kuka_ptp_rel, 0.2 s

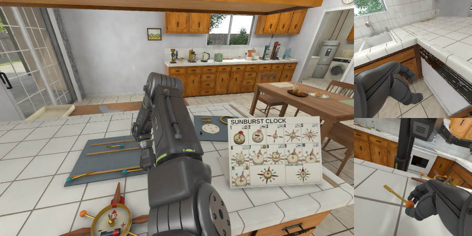R joints -37 122 -30 84 -16 78 46, 232 -518 63, -40 -3 -92, -12 99 2, 15, tips 12 26 104, 21 53 105, 5 53 105, -8 34 49, -17 32 45. L joints 70 53 -75 100 57 -56 80, 601 181 116, 6 -48 -88, -95 -30 10, 32, tips 13 -17 105, 20 -61 105, 5 -62 105, -8 -34 55, -18 -33 50. Torso joints 798. Base. Head -80 29. Camera 70 -91 575, 16 -86 -48, -98 -18 0

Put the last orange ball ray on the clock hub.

R: PTP_REL {A1 1.84, A2 -1.72, A3 -1.99, A4 -1.67, A5 6.49, A6 -0.51, A7 6.60}
R: GRIP(0.2)
L: PTP_REL {A1 0.01, A2 -0.06, A3 -0.01, A4 -0.05, A5 -0.01, A6 -0.03, A7 0.00}
L: GRIP(31.9)
